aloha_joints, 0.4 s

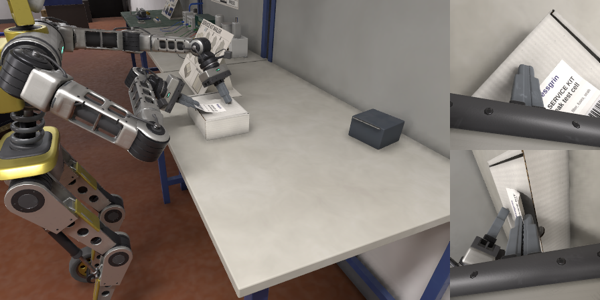R joints 54 23 -76 121 1 -97 -13, 478 -44 99, 85 -1 -53, -53 0 -85, 0. L joints 78 15 -80 64 -95 57 -15, 607 -21 88, 30 -50 -81, -87 -50 -1, 0. Torso joints 406. Base. Camera 211 -1020 528, 31 80 -52, 93 -36 -1
[1.369, 0.269, -1.388, 1.117, -1.656, 0.992, -0.269, 0.00, 0.936, 0.409, -1.322, 2.104, 0.020, -1.699, -0.222, 0.00, 0.406, 0.000, 0.000, 0.000]

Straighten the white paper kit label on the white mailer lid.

[1.361, 0.261, -1.392, 1.106, -1.651, 0.995, -0.276, 0.00, 0.941, 0.412, -1.338, 2.116, -0.032, -1.696, -0.211, 0.05, 0.405, 0.000, 0.000, 0.000]
